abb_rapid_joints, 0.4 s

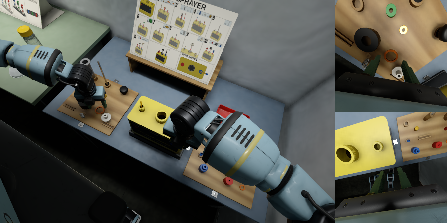R joints 128 45 -102 123 94 -82 73, 415 -176 207, 1 0 -100, 7 -100 0, 35. L joints 110 51 -110 114 -104 69 -80, 433 247 47, 0 0 -100, 56 -83 0, 58. Torso joints 407. Base. Camera 222 -203 769, 43 19 -88, 49 -87 6
T_ROB_R: MoveAbsJ [128.0,45.1,-102.0,123.0,94.4,-82.2,72.8], vmax, fine, tool0;
T_ROB_R: g_MoveTo 35.3;
T_ROB_L: MoveAbsJ [110.0,51.4,-109.9,113.6,-104.3,69.1,-80.4], vmax, fine, tool0;
T_ROB_L: g_MoveTo 58.5;
Set_torso [407.1];
Set_base [0.0,0.0,0.0];

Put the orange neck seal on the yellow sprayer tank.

T_ROB_R: MoveAbsJ [126.6,60.8,-106.7,125.8,89.2,-80.7,60.3], vmax, fine, tool0;
T_ROB_L: MoveAbsJ [109.6,51.2,-110.1,113.4,-104.7,68.7,-80.3], vmax, fine, tool0;
Set_base [-0.1,0.1,0.0];
